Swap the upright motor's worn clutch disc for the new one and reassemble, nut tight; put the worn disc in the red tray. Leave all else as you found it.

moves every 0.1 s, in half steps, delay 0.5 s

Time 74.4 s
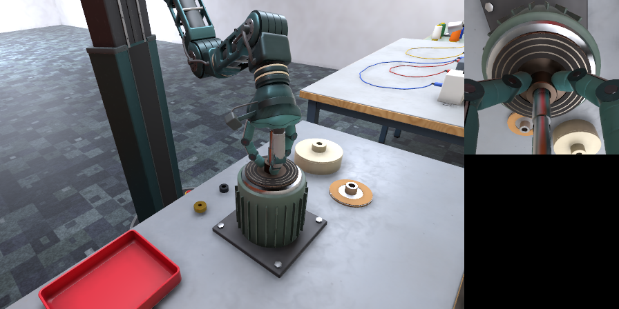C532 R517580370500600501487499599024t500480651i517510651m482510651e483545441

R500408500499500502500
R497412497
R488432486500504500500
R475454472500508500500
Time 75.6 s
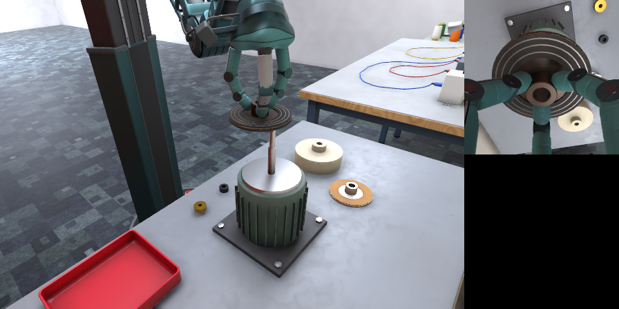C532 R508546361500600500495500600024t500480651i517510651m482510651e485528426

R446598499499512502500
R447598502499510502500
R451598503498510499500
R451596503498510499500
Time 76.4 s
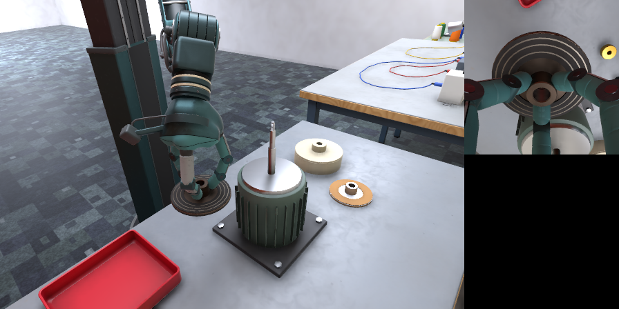C532 R482579350500600501516499599024t500480651i517510651m482510651e469539429

R492514499i486490492m514490492
R497504501i486490492m514490492
Ri486490492m514490492
Ri486490492m514490492
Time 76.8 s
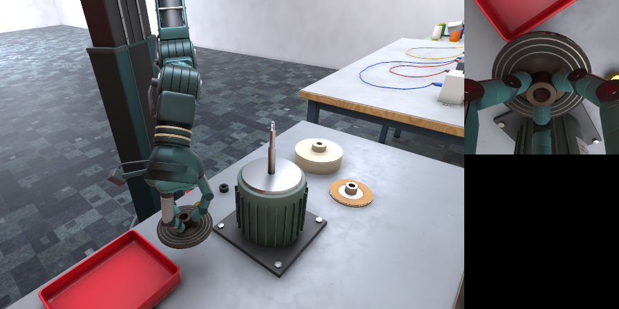C532 R472598350500600501522499598024t500480651i517510651m482510651e465543432

Ri486490492m514490492 B500500499
Ri486490492m514490492 B504500490
Ri486490492m514490492 B510500473
R499498497i486490492m514490492 B517499454
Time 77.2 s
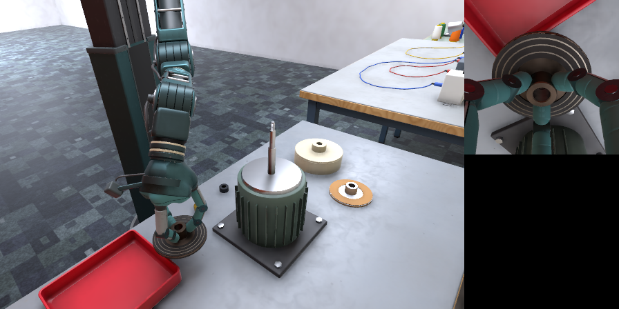C532 R470603350500600500524500597024t500480651i517510651m482510651e463544433

R499500497i486490492m514490492 B521499441
Ri486490492m514490492 B523499436
Ri486490492m514490492 B523499438
Ri486490492m514490492 B520499446
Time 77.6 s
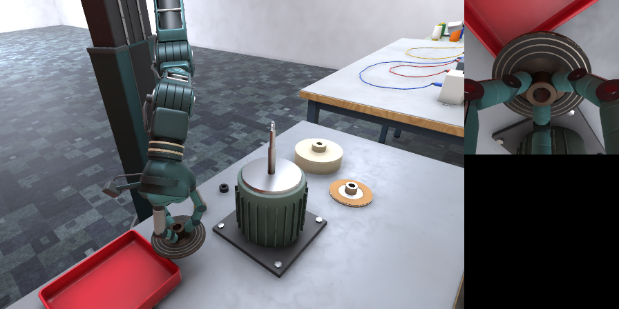C532 R468603350500600500525500597024t500480651i517510651m482510651e463544433

Ri486490492m514490492 B515499460
Ri486490492m514490492 B507500479
R502496500i486490492m514490492
R502496502i486490492m514490492
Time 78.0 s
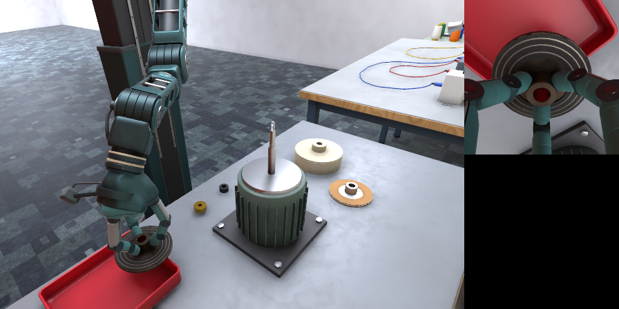C532 R451603343500600500541500591024t500480651i517510651m482510651e460544426

Ri486490492m514490492
Ri486490492m514490492
R502500498i486490492m514489492
Ri486490492m514489492
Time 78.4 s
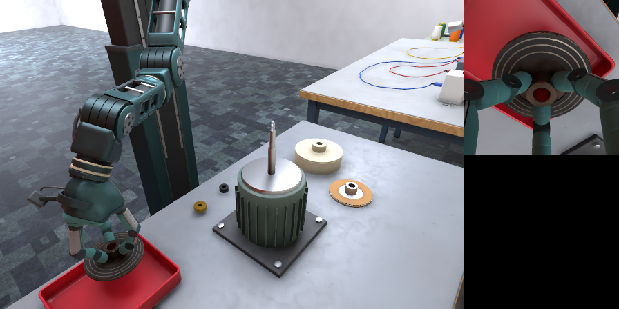C532 R441604340500600500550500587024t500480651i517510651m482510651e457544421

Ri486490492m514489492
Ri486490492m514489492
Ri486490492m514489492
Ri486489492m513489492
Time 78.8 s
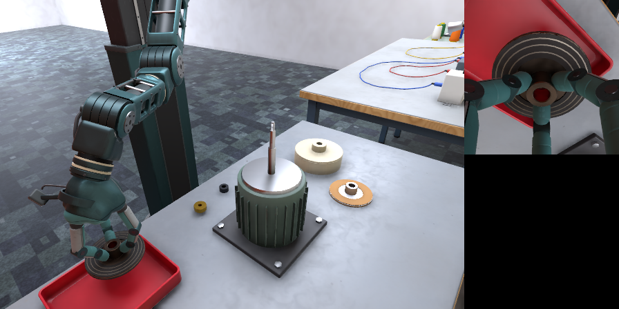C532 R441603340500600500550500587024t500480651i517510651m482510651e458544421

R500502498i486489492m513489492
R501508490i486489492m513489492
R502520486i487489492m513489492
R501540490500498500500i487489492m513489492
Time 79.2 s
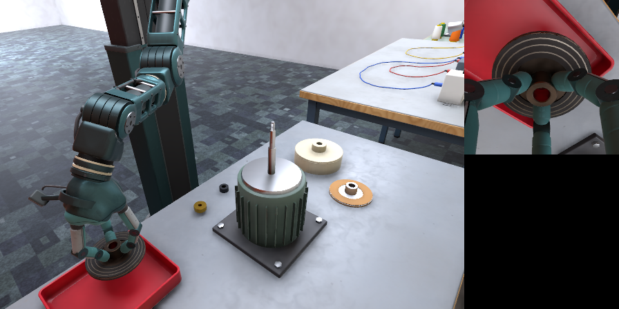C532 R441603340500600500550500587024t500480651i517510651m482510651e458544421

R502558498i487489492m513489492
R502556500i487489492m513489492
R500544500i487489492m513489492
R500528500i487489492m513489492
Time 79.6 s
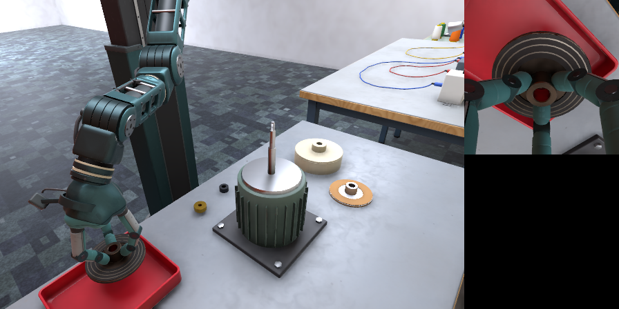C532 R441605339500600500550500587024t500480651i517510651m482510651e458543420

R500516502i487489492m513489492
R500506500i487489492m513489492
Rt500511495i487489492m513489492
Ri487489492m513489492
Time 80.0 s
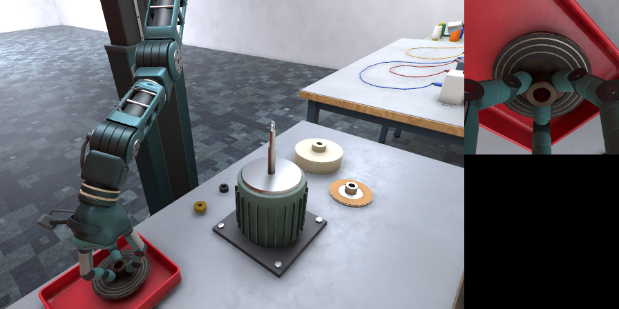C532 R441616338500600500549500587024t500480651i517510651m482510651e457540417

Ri487489492m513489492
Rt500507497i491493495m509492495
Rt500502499i498498499m502498499
R500500500500498500500t500499500i501500500m499500500
